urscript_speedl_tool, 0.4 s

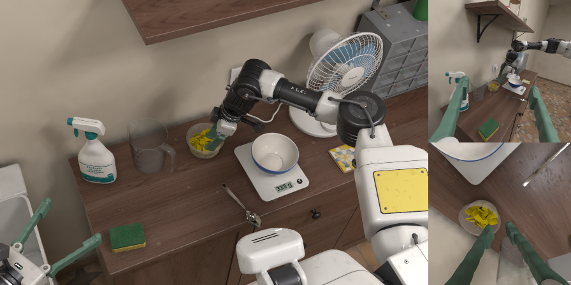R 76 1226 930, -26 96 11, -10 8 -99, 26. L -235 980 512, 55 7 83, 83 3 -56, 124. Camera 1349, 5 80 60, 100 -7 0

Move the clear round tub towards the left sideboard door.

speedl(in_tool([-0.002, 0.000, 0.008, 0.00, 0.00, 0.00]), a=5) # right
rq_move(202) # right
speedl(in_tool([0.000, 0.000, 0.000, 0.00, 0.00, 0.00]), a=5) # left
rq_move(0) # left
